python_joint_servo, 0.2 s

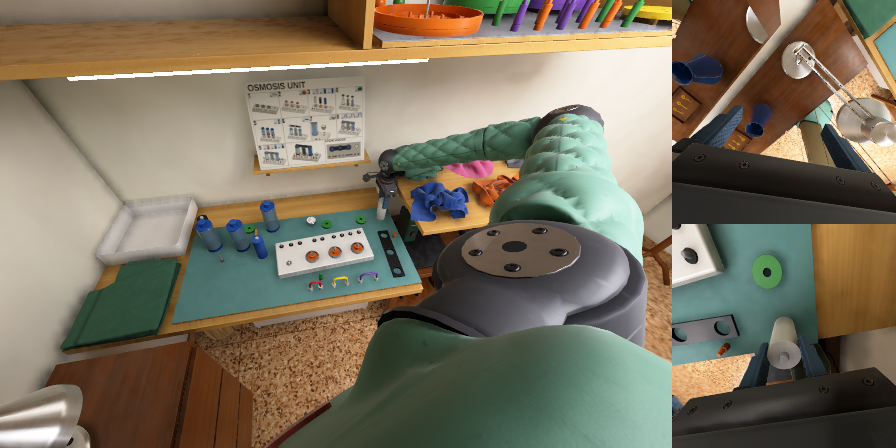R joints 57 84 -89 89 -94 59 -54, 584 -770 100, 0 0 -100, 87 -50 0, 39. L joints 26 105 -20 134 104 -85 37, 470 493 514, 0 0 -100, 0 -100 0, 110. Torso joints 916. Base. Head -43 46. Camera 117 -56 836, 50 -47 -73, -68 -73 0
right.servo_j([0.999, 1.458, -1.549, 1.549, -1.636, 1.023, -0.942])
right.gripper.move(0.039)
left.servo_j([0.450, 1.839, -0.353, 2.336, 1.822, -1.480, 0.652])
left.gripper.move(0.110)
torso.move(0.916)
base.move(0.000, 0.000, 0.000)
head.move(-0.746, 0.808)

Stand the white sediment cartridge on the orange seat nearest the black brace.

right.servo_j([1.005, 1.467, -1.542, 1.563, -1.636, 1.037, -0.938])
right.gripper.move(0.029)
head.move(-0.744, 0.807)
